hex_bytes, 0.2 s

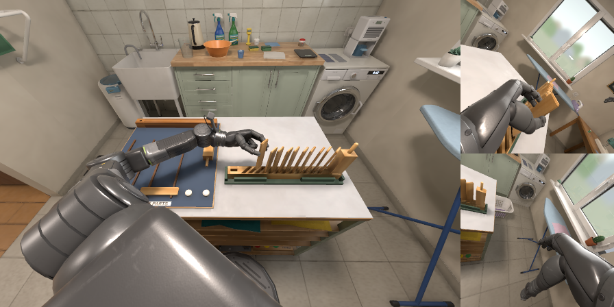R 541 220 -80, 0 100 0, 59 0 81, 96, tips 15 -12 123, 21 106 124, 4 106 125, -13 107 122, -28 104 102. L 104 400 368, 69 11 -71, -72 0 -70, 26, tips 14 -25 124, 24 -67 125, 5 -66 125, -10 -43 56, -22 -42 51. Base. Head 36 48. Camera 1413, -1 75 66, 100 1 0

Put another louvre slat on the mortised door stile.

8008008008008008000008008008008008008008008008008008008008008008007F57F184D8247D5842E17800800800800800800800800800800800800800800800800800800800800
